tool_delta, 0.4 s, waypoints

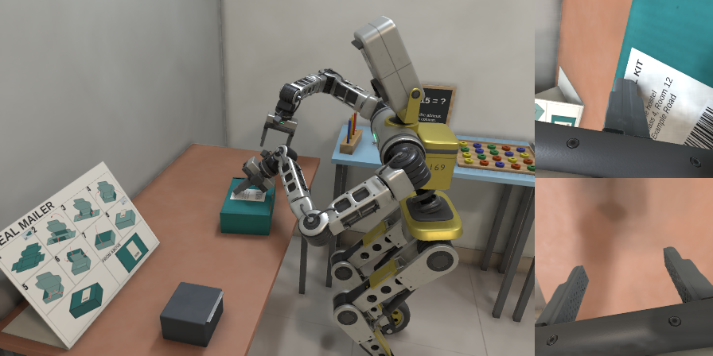R 26 644 1472, -26 97 3, -96 -26 9, 80. L -101 713 1263, -76 64 7, 64 77 -6, 0. Base. Camera 1565, 0 47 88, 100 0 0

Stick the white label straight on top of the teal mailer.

R500500500 L475476457500500500540 B500500500
